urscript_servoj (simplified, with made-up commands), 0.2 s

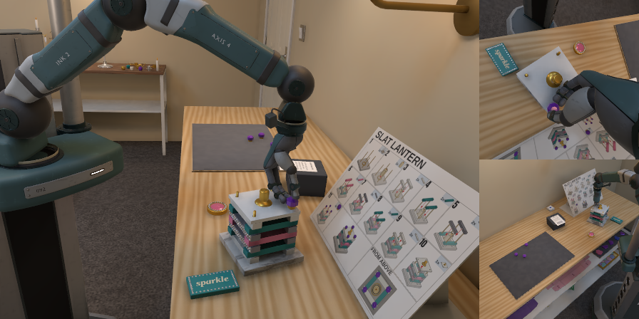R joints -36 41 77 62 -129, 559 318 160, 58 -16 -80, -77 21 -60, 21, tips 15 29 124, 22 65 125, 4 65 125. Torso joints 615. Base. Camera 918 -321 545, -57 72 -39, 77 63 5
servoj([-0.6272, 0.7164, 1.3473, 1.0796, -2.2445])
rq_move(199)
set_thumb([0.015, 0.029, 0.124])
set_index([0.022, 0.065, 0.125])
set_middle([0.004, 0.065, 0.125])
set_torso([0.615])
set_base([0.000, 0.000, 0.0000])

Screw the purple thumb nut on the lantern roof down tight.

servoj([-0.6212, 0.6923, 1.3871, 1.0641, -2.4389])
set_index([0.022, 0.064, 0.125])
set_middle([0.004, 0.064, 0.125])
set_base([0.000, 0.000, -0.0002])
